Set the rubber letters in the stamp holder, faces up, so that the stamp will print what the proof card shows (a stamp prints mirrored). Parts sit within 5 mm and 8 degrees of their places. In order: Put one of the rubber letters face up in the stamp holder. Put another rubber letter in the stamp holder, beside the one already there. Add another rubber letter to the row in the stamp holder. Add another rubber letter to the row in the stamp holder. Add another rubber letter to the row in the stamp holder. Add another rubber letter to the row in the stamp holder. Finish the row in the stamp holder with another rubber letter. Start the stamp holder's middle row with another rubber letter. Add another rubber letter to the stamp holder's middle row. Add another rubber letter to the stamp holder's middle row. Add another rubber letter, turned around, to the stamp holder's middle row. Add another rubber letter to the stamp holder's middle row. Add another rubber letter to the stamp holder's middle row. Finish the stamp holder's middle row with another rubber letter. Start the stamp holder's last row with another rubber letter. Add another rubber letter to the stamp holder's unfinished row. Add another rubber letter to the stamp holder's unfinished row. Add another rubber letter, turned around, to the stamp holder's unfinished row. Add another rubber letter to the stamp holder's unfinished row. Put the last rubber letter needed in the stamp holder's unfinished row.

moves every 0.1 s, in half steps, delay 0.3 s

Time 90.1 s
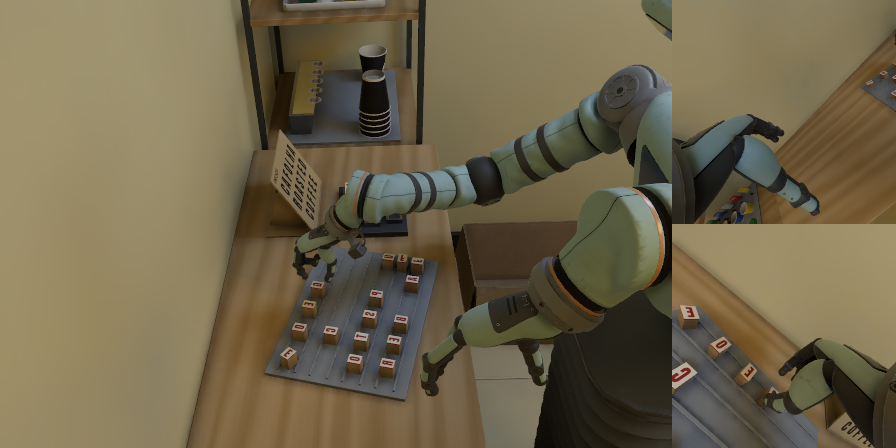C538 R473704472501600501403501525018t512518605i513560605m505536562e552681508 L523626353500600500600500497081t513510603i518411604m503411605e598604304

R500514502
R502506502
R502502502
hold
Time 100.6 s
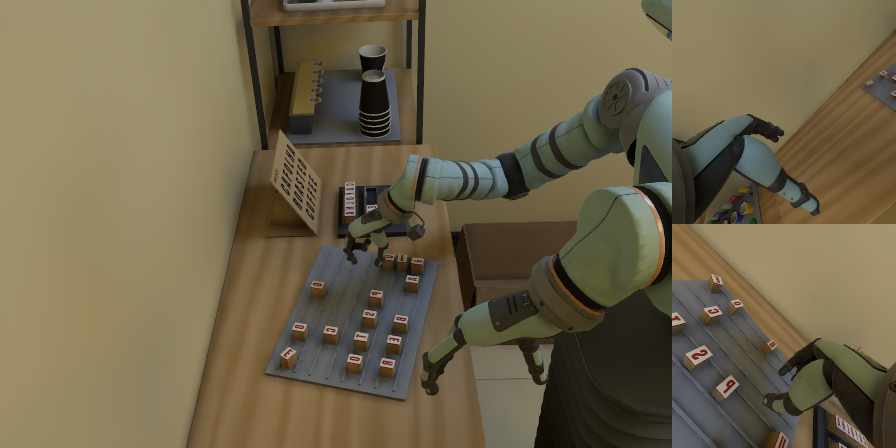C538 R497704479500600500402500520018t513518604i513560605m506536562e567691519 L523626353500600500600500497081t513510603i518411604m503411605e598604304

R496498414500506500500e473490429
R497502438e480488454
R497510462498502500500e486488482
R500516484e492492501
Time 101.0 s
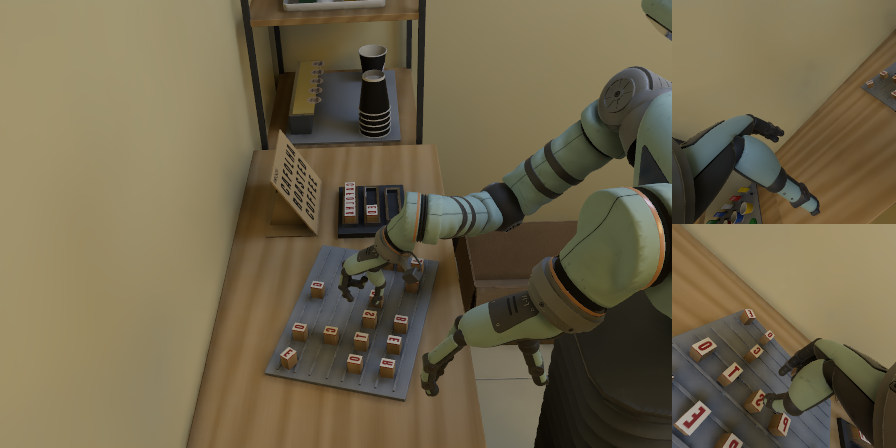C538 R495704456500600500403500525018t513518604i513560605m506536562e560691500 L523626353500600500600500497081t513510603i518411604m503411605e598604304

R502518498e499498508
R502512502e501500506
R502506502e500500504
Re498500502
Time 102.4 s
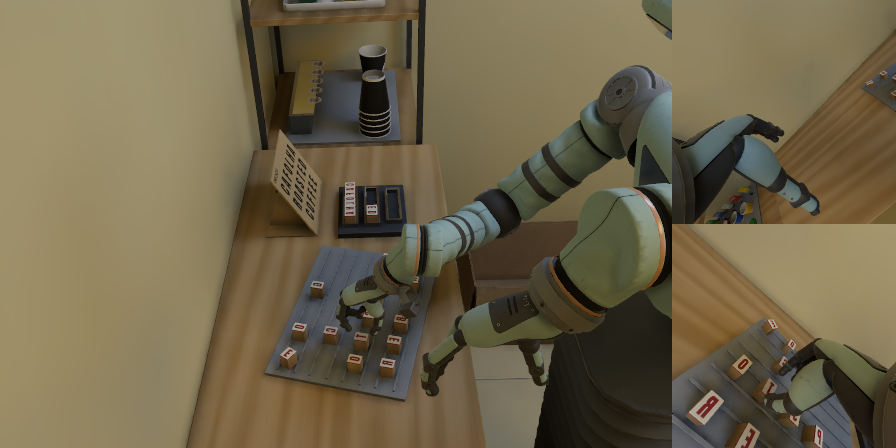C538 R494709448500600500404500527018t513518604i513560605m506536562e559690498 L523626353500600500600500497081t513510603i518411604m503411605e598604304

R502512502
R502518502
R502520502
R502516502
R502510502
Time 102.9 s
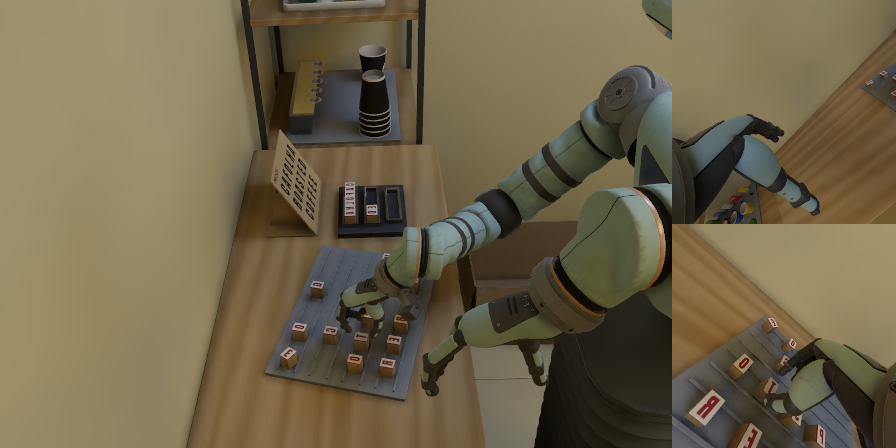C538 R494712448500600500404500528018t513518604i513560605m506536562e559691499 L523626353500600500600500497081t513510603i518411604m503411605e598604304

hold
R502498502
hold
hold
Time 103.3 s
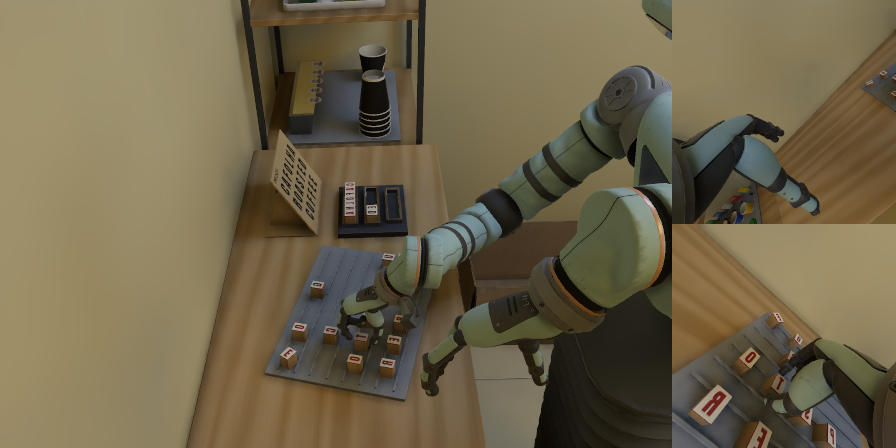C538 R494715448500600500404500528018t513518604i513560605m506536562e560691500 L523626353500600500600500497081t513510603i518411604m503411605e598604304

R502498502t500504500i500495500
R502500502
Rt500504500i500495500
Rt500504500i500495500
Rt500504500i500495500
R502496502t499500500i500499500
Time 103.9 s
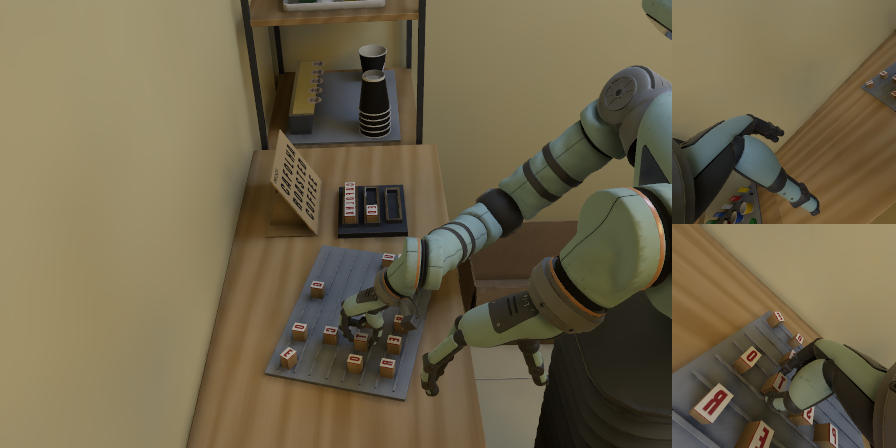C538 R494715448500600500404500528012t513521604i513556605m506536562e560691500 L523626353500600500600500497081t513510603i518411604m503411605e598604304

R502492502t501510497i502489496m500500499
R502484502t502521493i504479491m500500498
R502468502t503528488i505473487m500500497
R502454502m500500497e491492489
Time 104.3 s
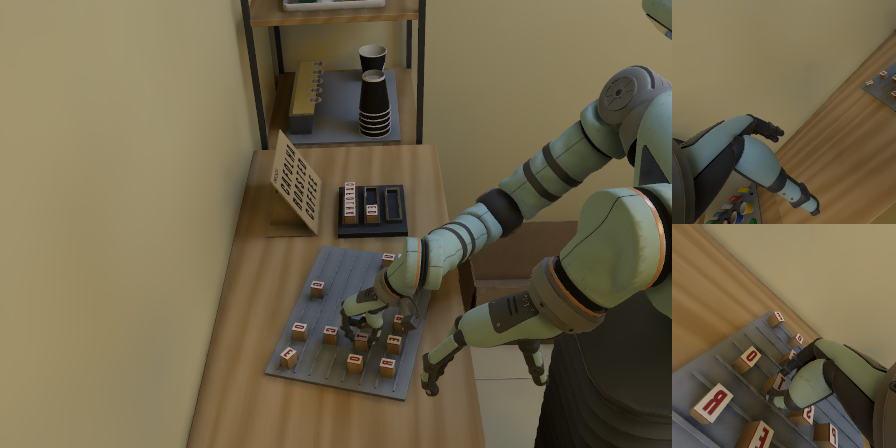C538 R494715448500600500404500528010t513523604i513553605m506536562e560691500 L523626353500600500600500497081t513510603i518411604m503411605e598604304

R503448506t504528488m500500497e489490491
R504452516m500500497
R505468540500498500500
R506482566500496500500m500500497
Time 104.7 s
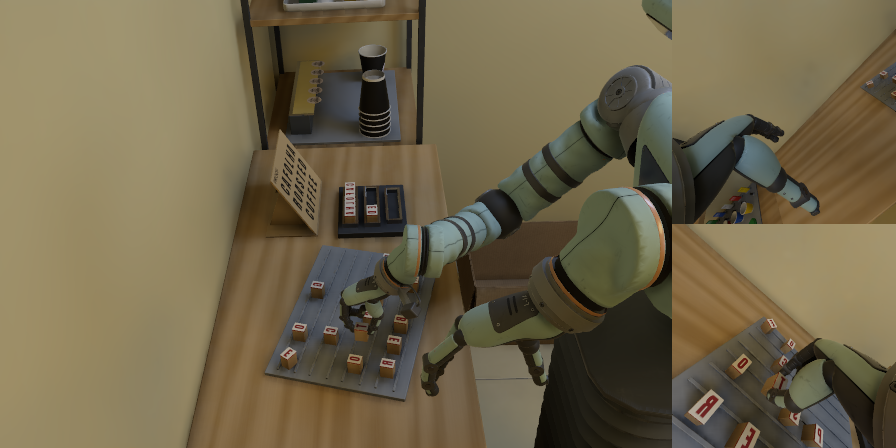C538 R494706448499600500404500528008t512524604i513552605m506536558e559690498 L523626353500600500600500497081t513510603i518411604m503411605e598604304

R509492594500492500500
R512496613500490500500e530496599
R513496621500490500500m500501498e537486608
R511498626500492500500
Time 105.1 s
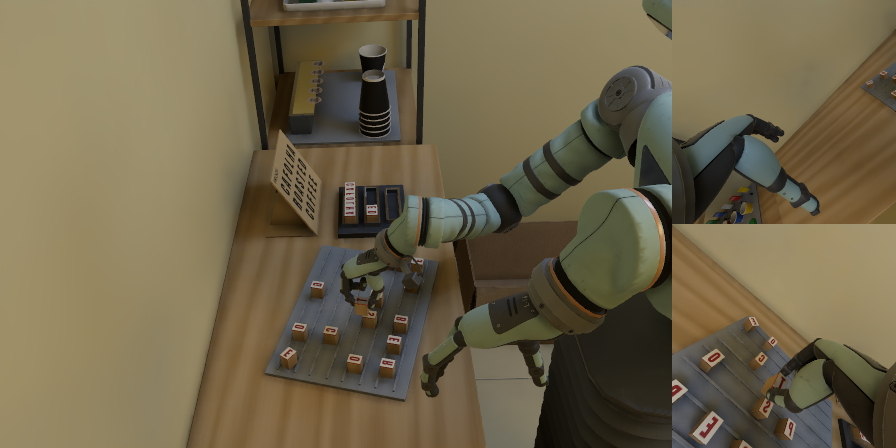C538 R495702462500600500403500524008t513524604i513552605m506536555e562691508 L523626353500600500600500497081t513510603i518411604m503411605e598604304

R511498626502492500500
R513498623502490500500
R513498623500490500500
R511498626500490500500
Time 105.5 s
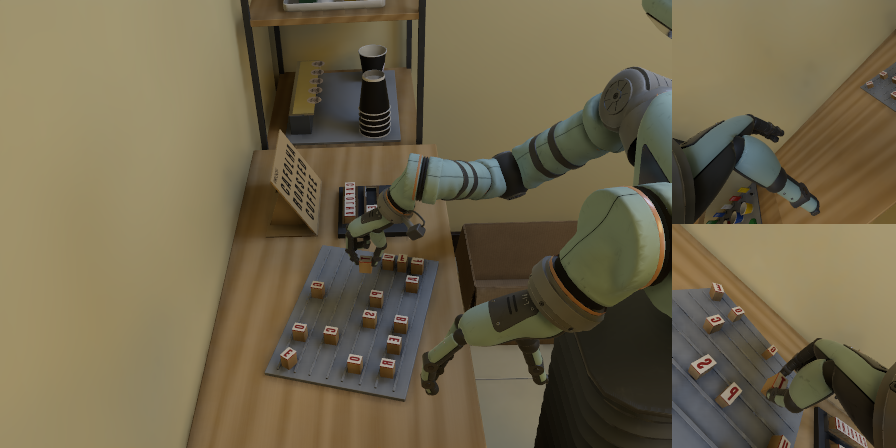C538 R498702489499600500401500517008t513524604i513552605m506537553e573688531 L523626353500600500600500497081t513510603i518411604m503411605e598604304

R511498626500490500500
R513498623502492500500
R512496613502492500500e547476537
R510498600502492500500e535482524
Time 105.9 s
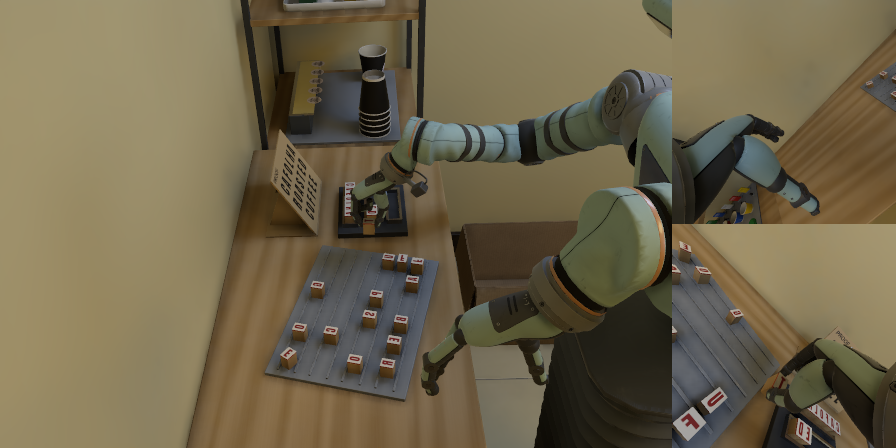C538 R500702517500600499400500509008t513524604i513552605m506537553e587680548 L523626353500600500600500497081t513510603i518411604m503411605e598604304

R507502572502494500500
R505504546
R505510522
R503512506
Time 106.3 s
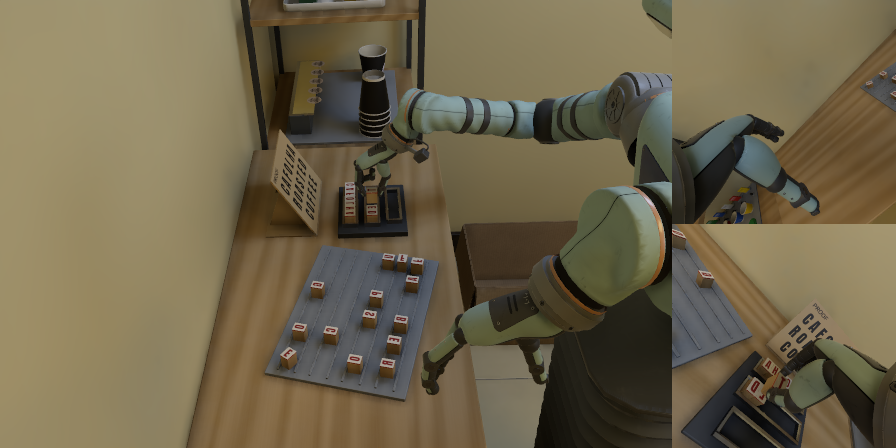C538 R503702539500600500400500503008t513524604i513552605m506537553e596675554 L523625353500600500600500497081t513510603i518411604m503411605e598604304

R502508500
R502504500
hold
hold
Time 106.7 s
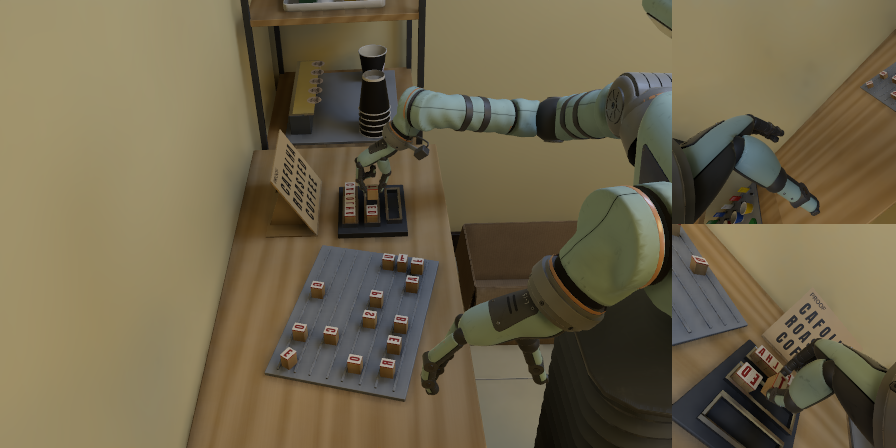C538 R503705542500600500400500503008t513524604i513552605m506537553e597676554 L523626353500600500600500497081t513510603i518411604m503411605e598604304

hold
hold
hold
R502498496498498500500
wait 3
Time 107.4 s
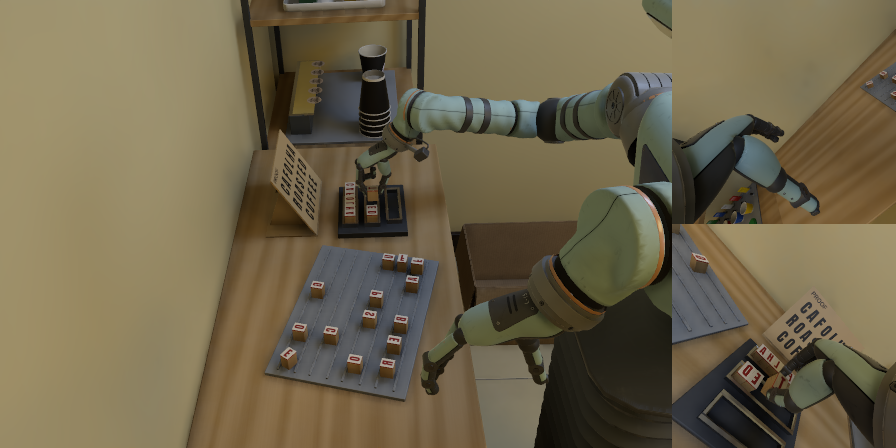C538 R503705541500600500400500502008t513524604i513552605m506537553e597676554 L523626353500600500600500497081t513510603i518411604m503411605e598604304

R500498500500500504500
R500502500501500508500
R500510500
R502516500
R502518496
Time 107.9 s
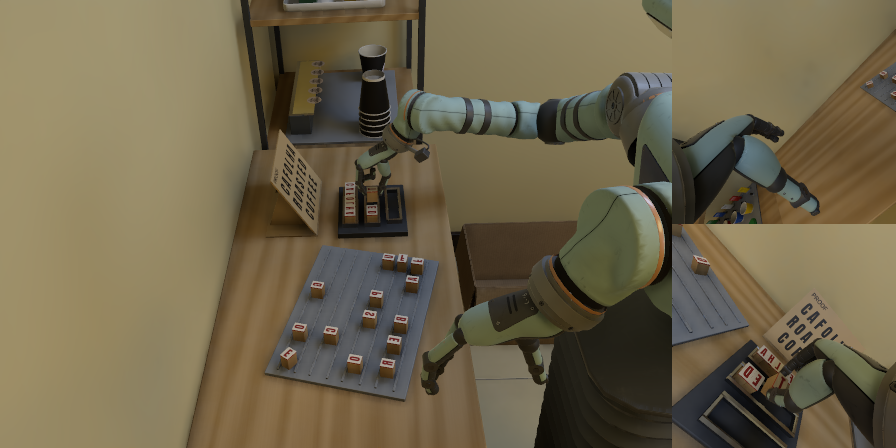C538 R502706541497600500400497502008t513524604i513552605m506537553e598677553 L523626353500600500600500497081t513510603i518411604m503411605e598604304

R501518494
R502518496
R502518498
R502516498
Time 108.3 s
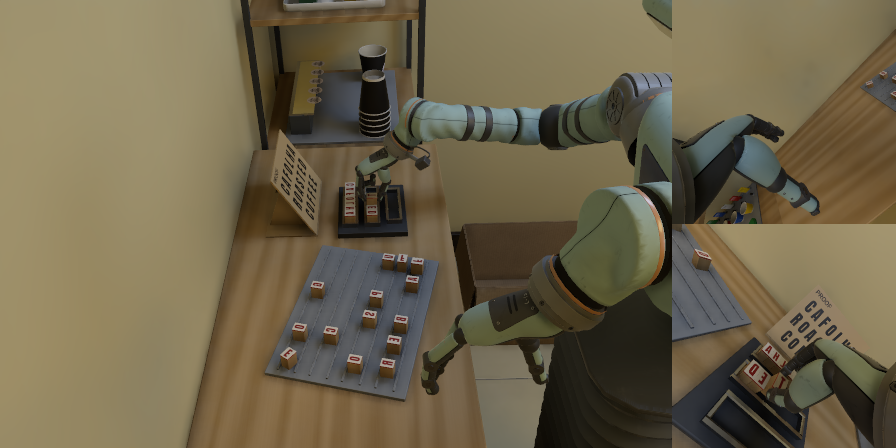C538 R502710541497600500400497502008t513524604i513552605m506537553e599680552 L523626353500600500600500497081t513510603i518411604m503411605e598604304

R502514498
R502510500
R502506500
hold
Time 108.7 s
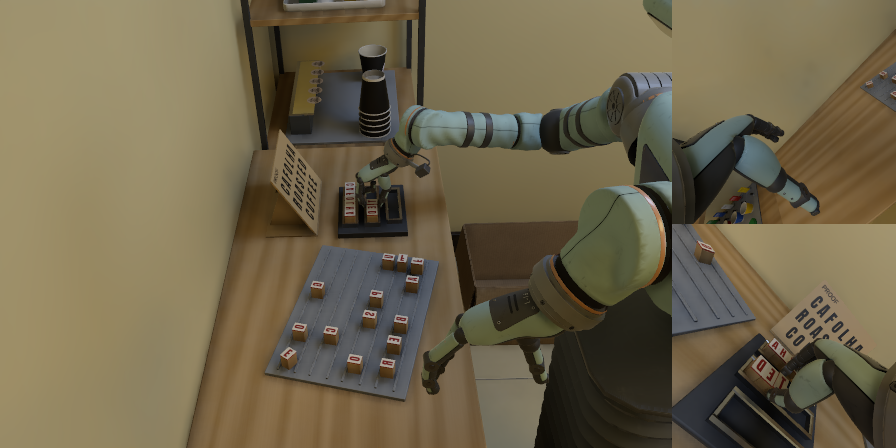C538 R502714541497600500400497502008t512525604i513553605m506537553e599681551 L524625353500600500600500497081t513510603i518411604m503411605e598604304

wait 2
R502502500t502514495i502486495
R502500500t499500500i500499500
R502498500t500499500i500501500
Rt500499500i500501500
R502496500t500499500i500501500
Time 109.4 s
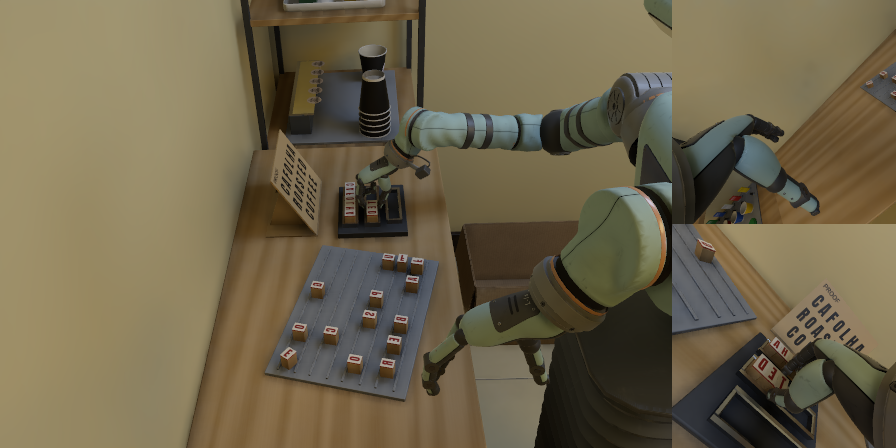C538 R502714541497600500400497502009t512524604i513553605m506537553e599681551 L523626353500600500600500497081t513510603i518411604m503411605e598604304

Rt500498500i500502500
R500490500500500498500t500495500i500505500m500499503
R500484500501500494500t501496500i500505500m500500505
R502472498i500503500m500500505
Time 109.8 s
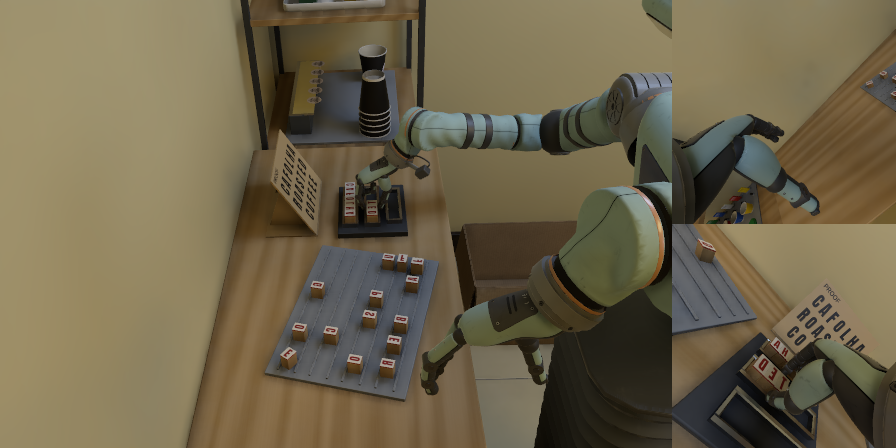C538 R502714541497600500400497502013t512522604i513556605m506537553e599681551 L523626353500600500600500497081t513510603i518411604m503411605e598604304

R502458498500498498500m500500505e491486507
R501456490500490500500m500500505
R501464478500478500500
R501478460500458500500
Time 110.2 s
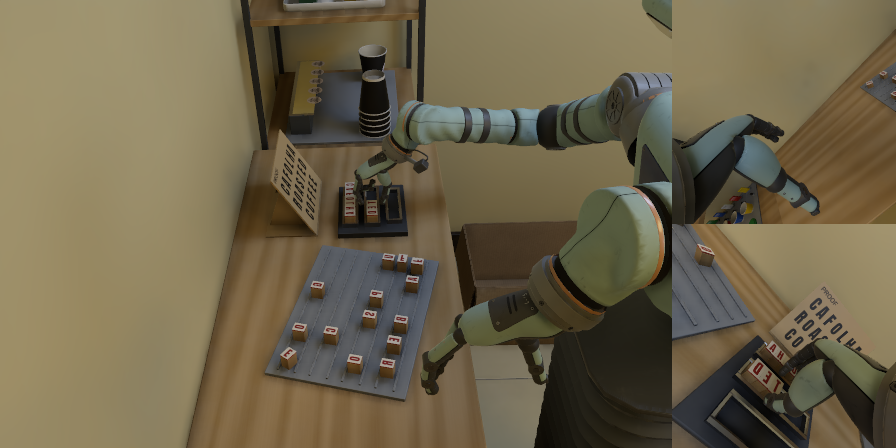C538 R502708540500600500400500501018t513518604i513560605m506537559e597678552 L523626353500600500600500497081t513510603i518411604m503411605e598604304

R499490444500440500500
R498496432498430500500e467500490
R497498426498424500500e456504483
R497498424500420500500e445502480
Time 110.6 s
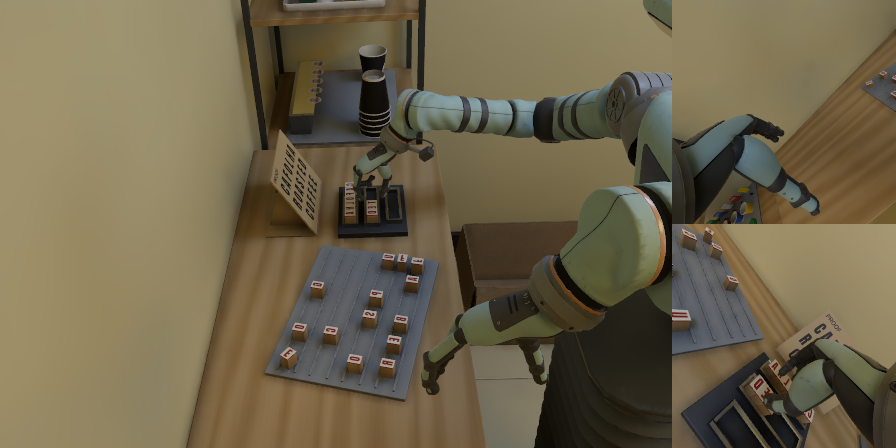C538 R502704532500600501404500471018t513518604i513560605m506537562e594675554 L523625353500600500600500497081t513510603i518411604m503411605e598604304

R499498424500418500500e439500475
R499496422500418500500e434496468
R499496424500420500500e427492462
R499498424500420500500e424492457
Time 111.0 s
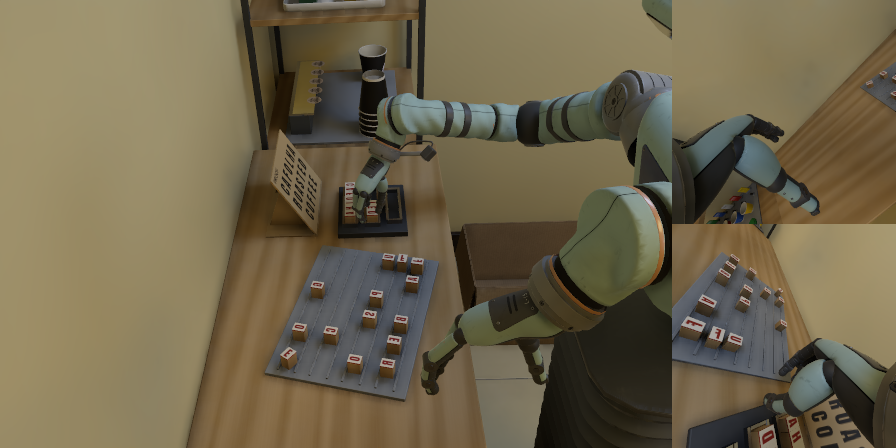C538 R501704515500600501438500422018t513518604i513560605m506537562e583676550 L523626353500600500600500497081t513510603i518411604m503411605e598604304

R499498424500420500500e421488449
R497496424500420498500e423482443
R499496424500420500500e422478435
R499496424500422500500e427476428
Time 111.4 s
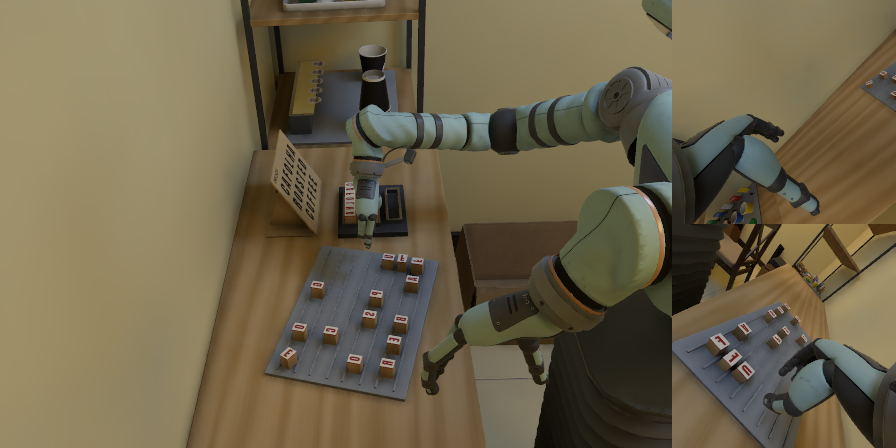C538 R500704498499600501496501400018t513518604i513560605m506537562e567674540 L523626353500600500600500497081t513510603i518411604m503411605e598604304

R499496424500422500500e428472422
R499496424500420500500e433470413
R499496426500422500500
R500496432500428500500
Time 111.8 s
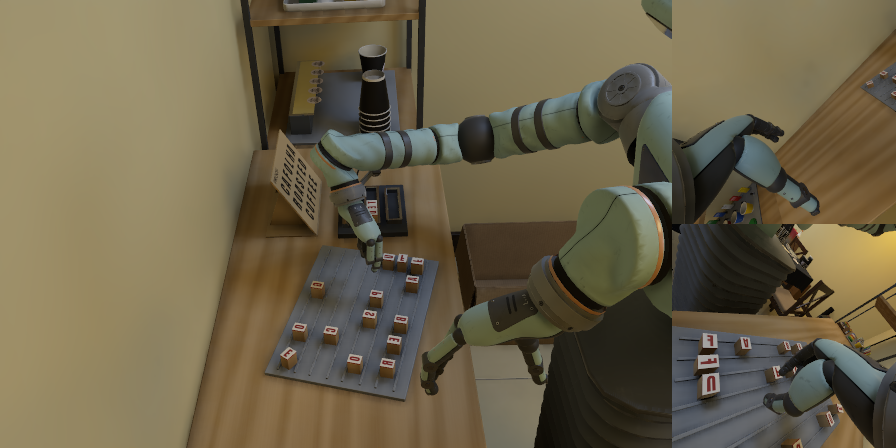C538 R499704481500600500555500416018t513518604i513560605m506537562e550668525 L523626353500600500600500497081t513510603i518411604m503411605e598604304

R501498439500436502500e458454420
R501502456500452502500e473460439
R501508476500472500500e486482453
R503514490500486500500
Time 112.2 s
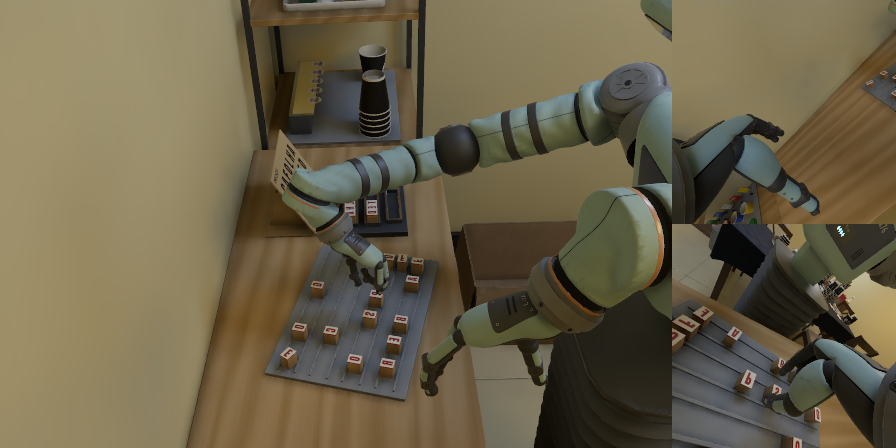C538 R498704465500600500591500459018t513518604i513560605m506537562e539660506 L523626353500600500600500497081t513510603i518411604m503411605e598605304

R502518498
R502514502
R502506504
hold
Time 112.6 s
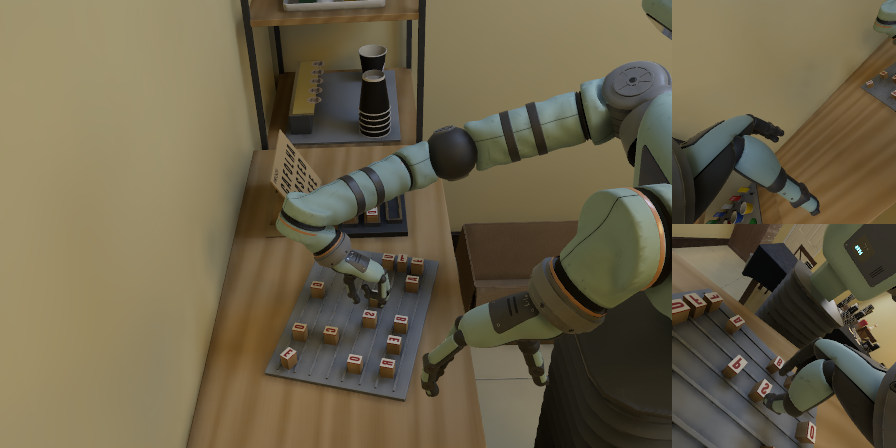C538 R498708461500600500596500473018t513518604i513560605m506537562e537658499 L523626353500600500600500497081t513510603i518411604m503411605e598604304

hold
hold
R502498502
hold
R504500502
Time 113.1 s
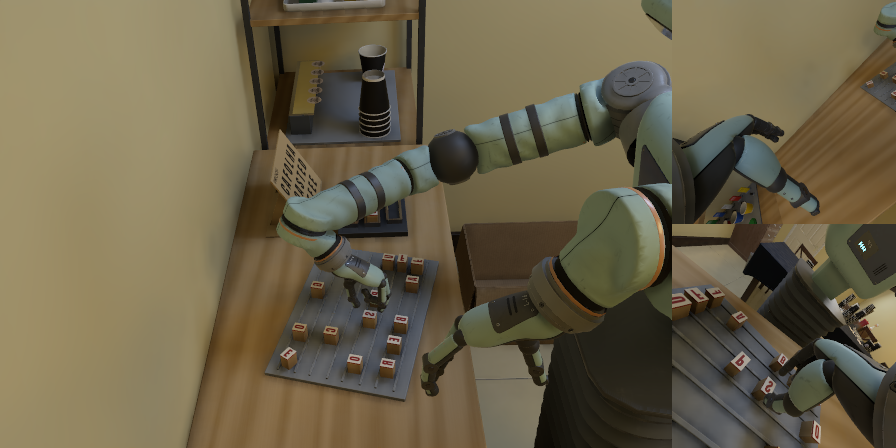C538 R498709461500600500596500472018t513518604i513560605m506537562e537659499 L523626353500600500600500497081t513510603i518411604m503411605e598605304

R506506503
R505514505498498500500
R504518503
R504516502
R502512502
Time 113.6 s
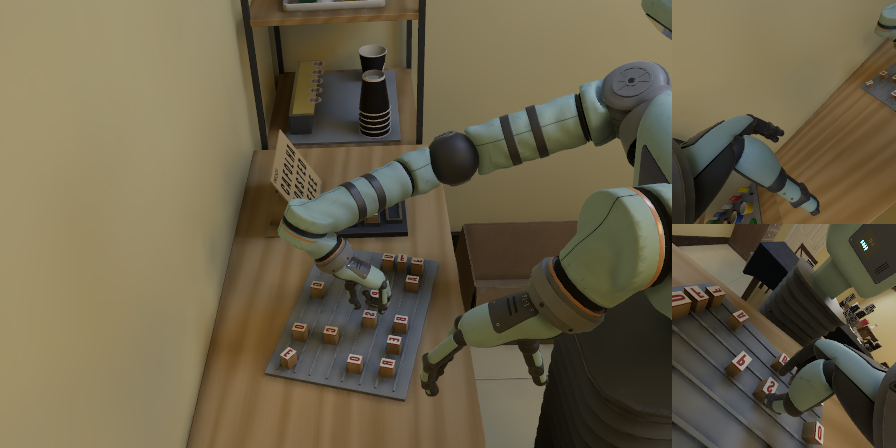C538 R498711462500600500596500473018t513518604i513560605m506537562e538661499 L523626353500600500600500497081t513510603i518411604m503411605e598605304

R502506502
R502500502
hold
hold
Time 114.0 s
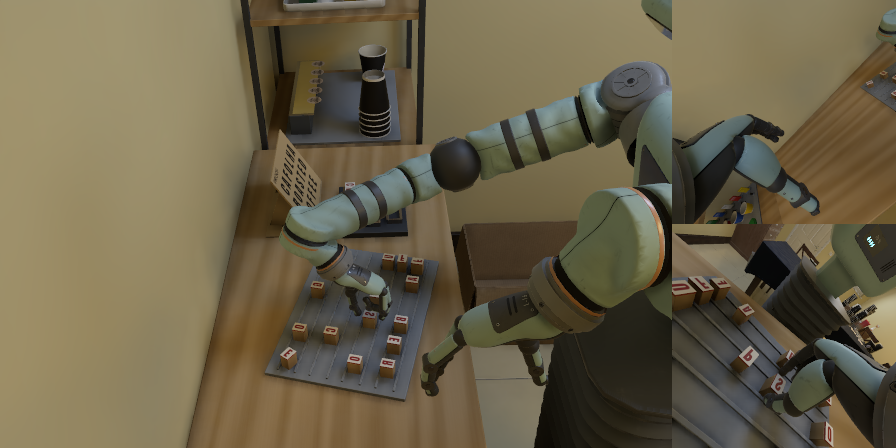C538 R498714462500600500596500473018t513518604i513560605m506537562e538662498 L523626353500600500600500497081t513510603i518411604m503411605e598605304

hold
hold
R504498503
hold
R502496504
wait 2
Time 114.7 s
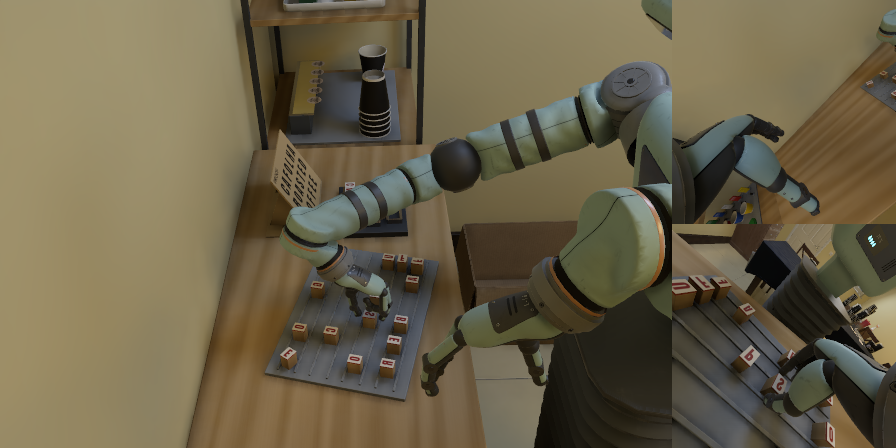C538 R498715462500600500596500473018t513518604i513560605m506537562e538662498 L523626353500600500600500497081t513510603i518411604m503411605e598605304

hold
R502498502t500504501i500495500
R502500502
Rt500504500i500495500
Rt500505500i500495500
Rt500505500i501495500
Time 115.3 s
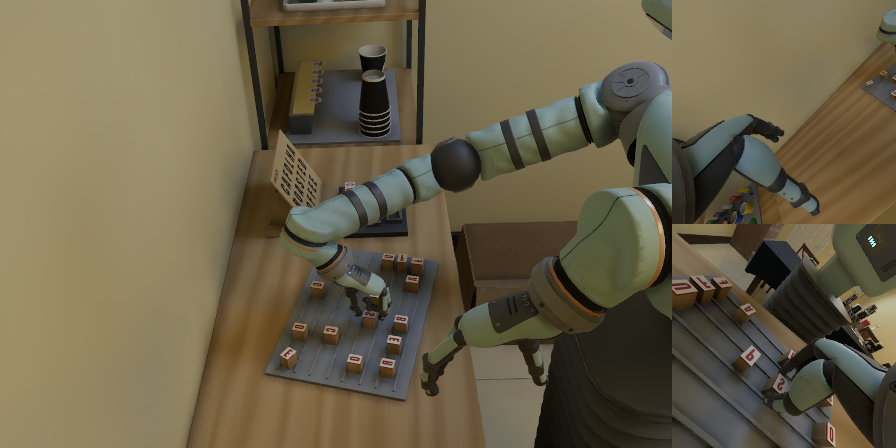C538 R498715462500600500596500473014t513520605i513557605m506537562e538662498 L523626353500600500600500497081t513510603i518411604m503411605e598605304

Rt500501500i500499500
R502492502t501511496i502489496m500500499
R502484504t502521492i504479491m500500497
R504468503t503528488i505473487
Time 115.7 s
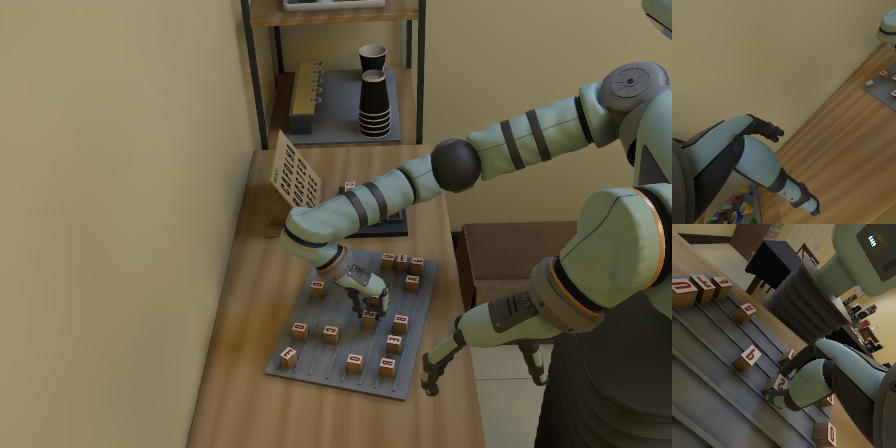C538 R498715462500600500596500473011t513523605i513554606m506537562e538662498 L523626353500600500600500497081t513510603i518411604m503411605e598605304

R504454503m500500497
R503450506500504500500i502473487m500500497
R503452512500510500500t505527489
R503468528500526500500i505474487m500500497
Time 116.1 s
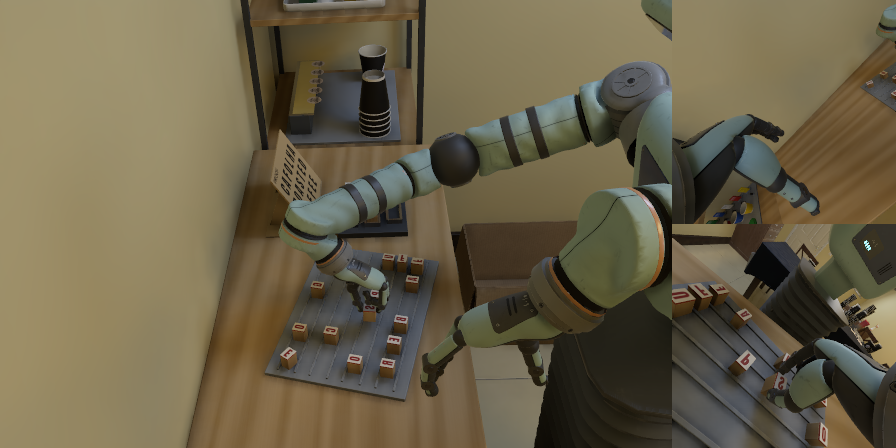C538 R498709462500600500596500473008t512525604i514553605m506537559e538659501 L523626353500600500600500497081t513510603i518411604m503411605e598605304

R503484546500544500500
R506494566500562500500
R505496578498574500500m500500498
R506498586498580498500
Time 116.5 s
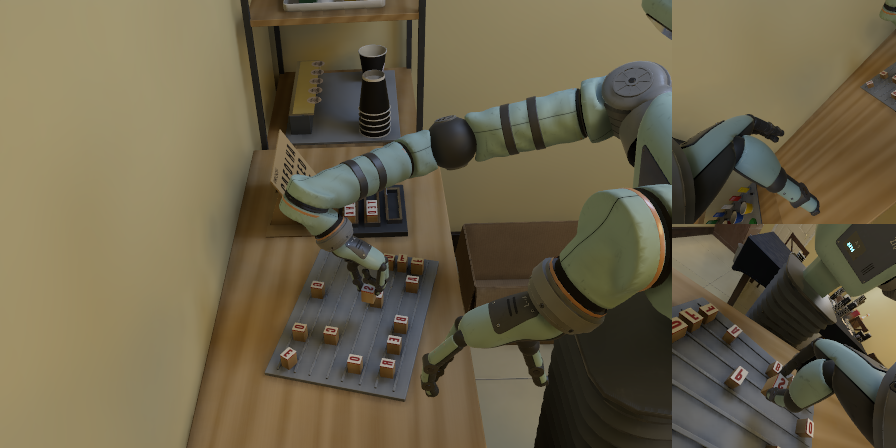C538 R499702468499600500589501454008t513524604i513552605m506537556e539658512 L523626353500600500600500497081t513510603i518411604m503411605e598605304

R507498588500584498500
R504498586500586500500i505474488m500501498e575522584
R504498586498586500500
R506498586498584500500
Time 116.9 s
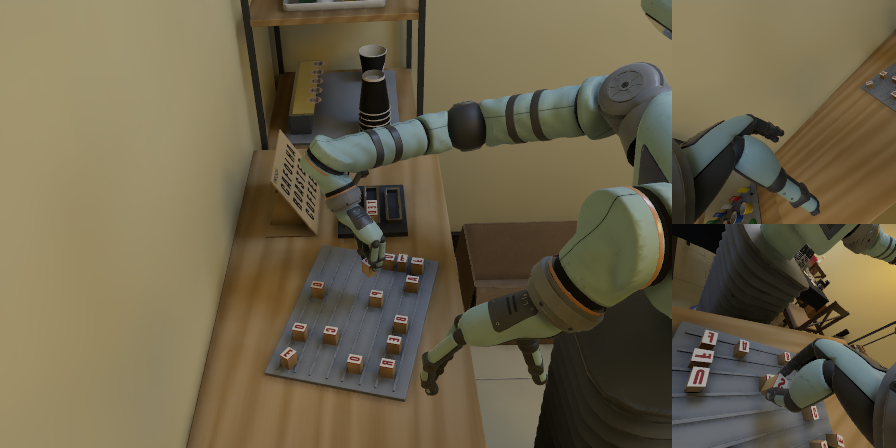C538 R500702488500600501539501408008t513524604i513552605m506537554e552662534 L523625353500600500600500497081t513510603i518411604m503411605e598605304

R506498586500584500500
R504498586500584500500
R504498586500584500500
R506496584500584500500
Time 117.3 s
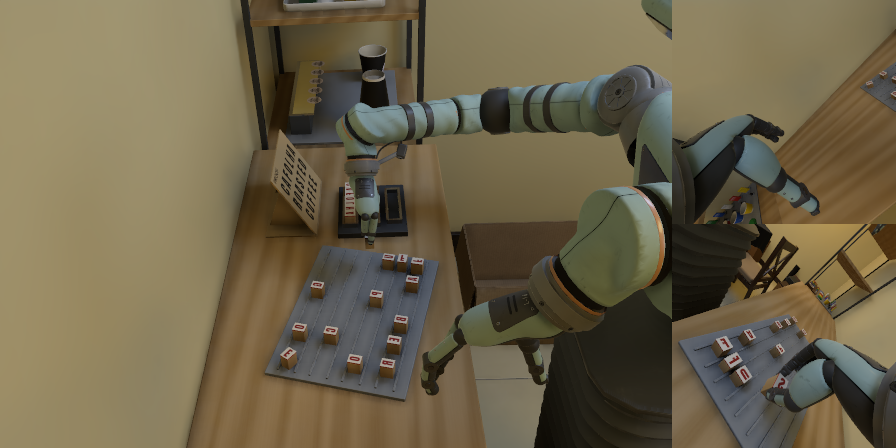C538 R501702505500600500481500402009t513524604i513552605m506538552e571664550 L523626353500600500600500497081t513510603i518411604m503411605e598605304

R506496584498584500500e567482534
R506498584498584500500e560480527
R506498582500582500500e549474522
R505496576500576500500e536476516
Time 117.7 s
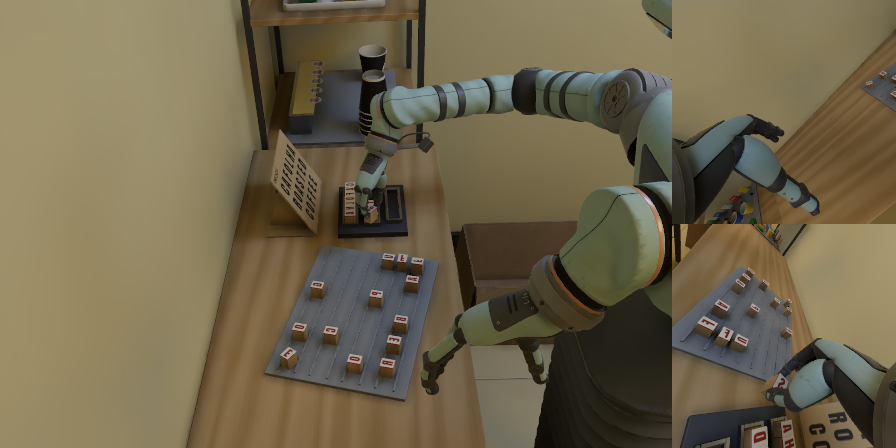C538 R502702525500600500425500434009t513524604i513552605m506538552e588660560 L523626353500600500600500497081t513510603i518411604m503411605e598604304

R504498568500568500500
R504502550502552500500
R504506530502534500500
R502510514500516500500
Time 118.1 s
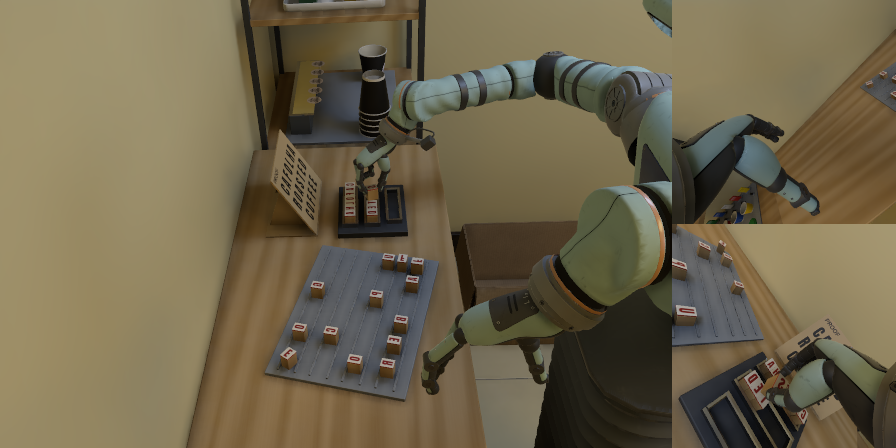C538 R503702542500600499401500486009t513524604i513552605m506538552e597655564 L523625353500600500600500497081t513510603i518411604m503411605e598604304

R500514504
R502510500
R502504500502500500500
hold
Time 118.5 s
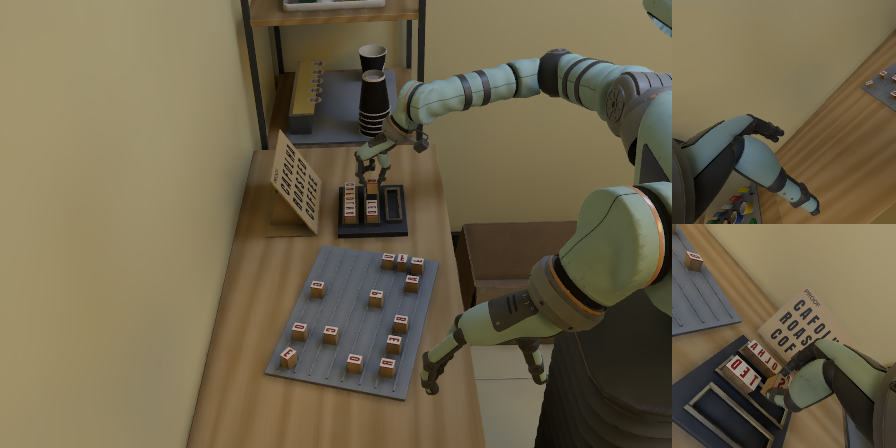C538 R503705546500600499400500502009t513524604i513552605m506538552e598655564 L523626353500600500600500497081t513510603i518411604m503411605e598604304

hold
hold
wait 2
R502496498
R502496496
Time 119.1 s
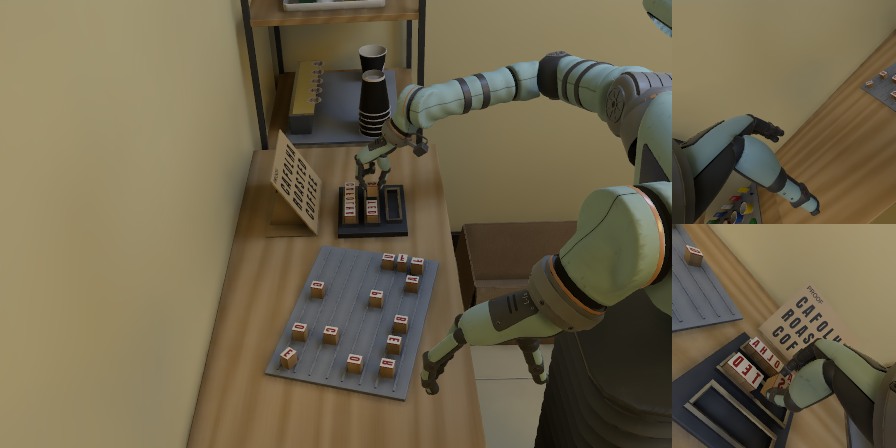C538 R503705546500600500400500502009t513524604i513552605m506538552e598656563 L523626353500600500600500497081t513510603i518411604m503411605e598604304

hold
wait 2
R502498500500500504500
R502498498503500508500
R502500498503500508500
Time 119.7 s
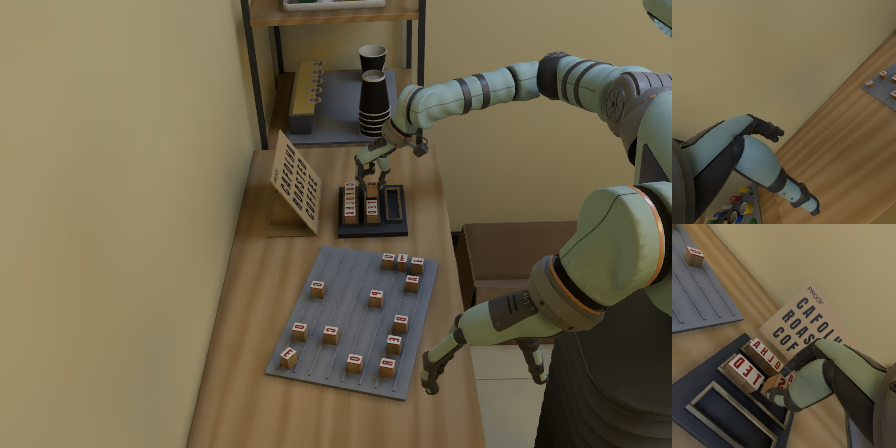C538 R503705546500600500400500502009t513524604i513552605m506538552e598656563 L523626353500600500600500497081t513510603i518411604m503411605e598604304

R502504500503500506500
R502508498
R502514498
R502516496
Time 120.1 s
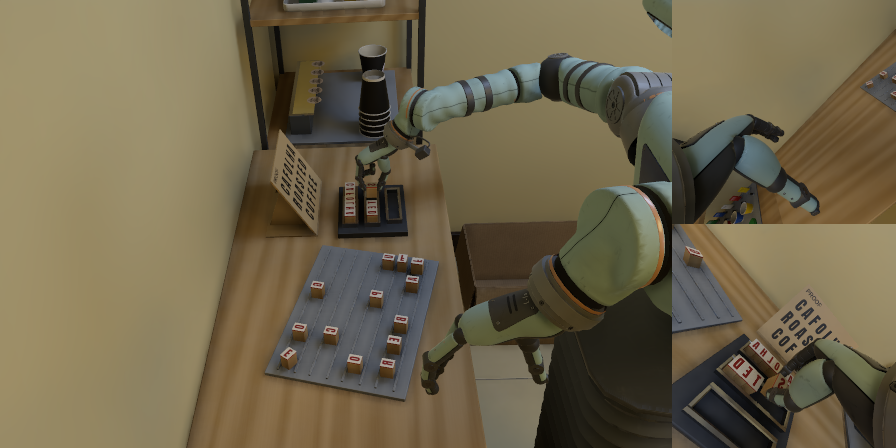C538 R503706546495600502400495502009t513524604i513552605m506538552e599658563 L523625353500600500600500497081t513510603i518411604m503411605e598604304

R503516494
R503516496
R502516500
R502516500
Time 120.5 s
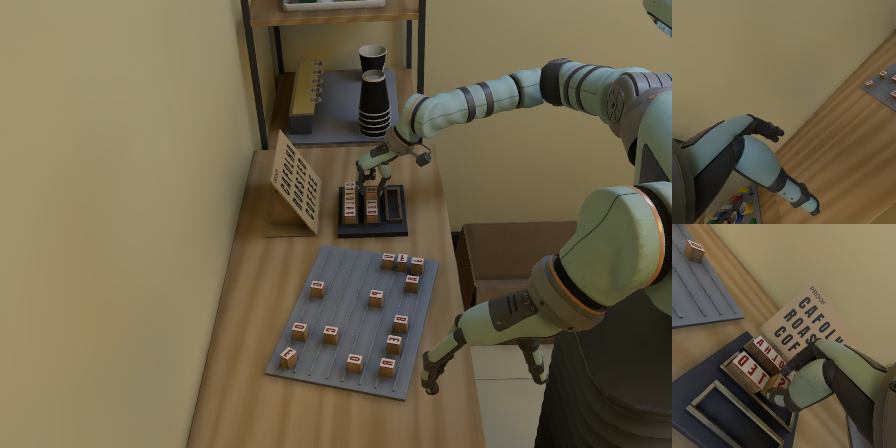C538 R502710545495600502400495502009t513524604i513552605m506538552e599660562 L523626353500600500600500497081t513510603i518411604m503411605e598604304

R502514498
R502512500
R502508500
hold
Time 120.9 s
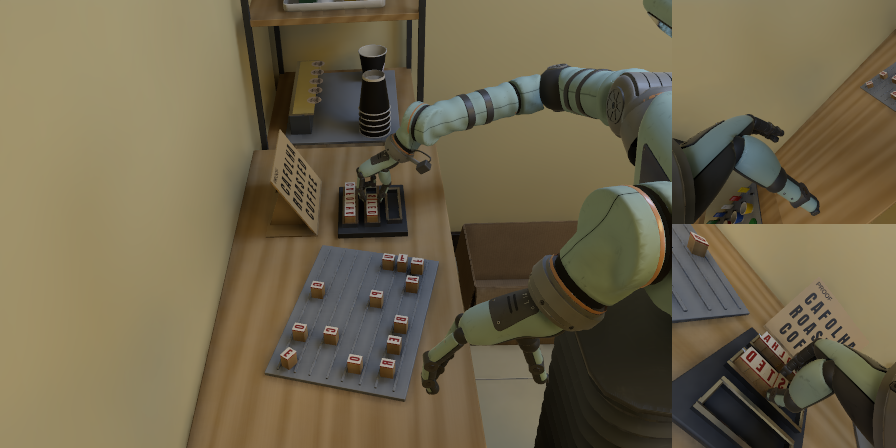C538 R503713545495600502400495502009t513524604i513553605m506538552e599663561 L523625353500600500600500497081t513510603i518411604m503411605e598604304

hold
R502504500t503521492i504479491
R502500500t501507498i501493498
R502498500t500499500i500501500
Rt500499500i500501500
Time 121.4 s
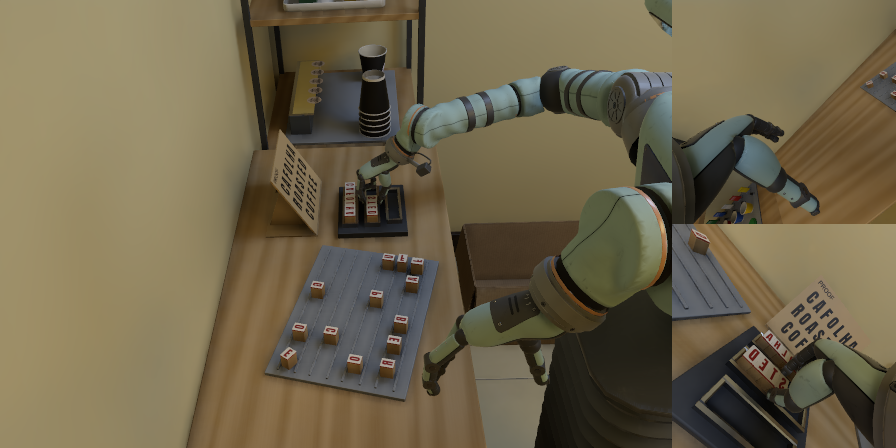C538 R503714545495600503400494502008t513525604i513553605m506538552e599663561 L523626353500600500600500497081t513510603i518411604m503411605e598604304

R502498500t500499500i500501500
R502496500t500498500i500502500
R500492500497500494500t500495500i500505500m500500502
R500484500495498491500t500495500i500505500m500499505
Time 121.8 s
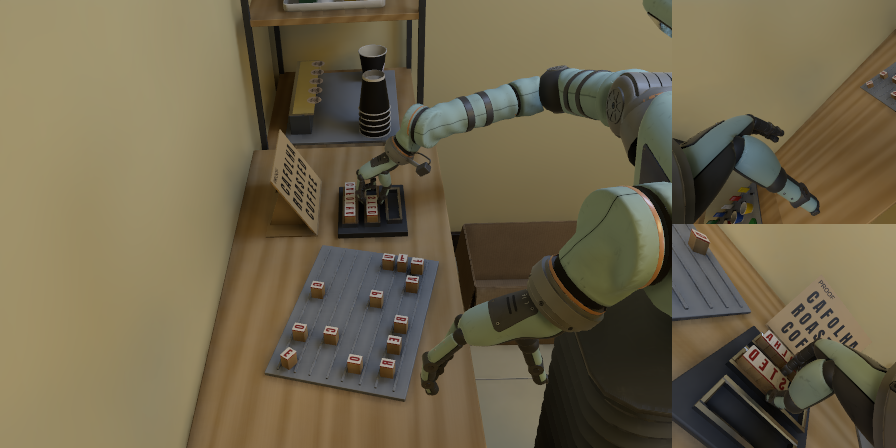C538 R502714545495600502400495502012t512522604i513555605m506538552e599663561 L523626353500600500600500497081t513510603i518411604m503411605e598604304

R502470500497498492500t500497500
R504458498m499500505
R506456485500502500500m499500505
R510466469500504500500
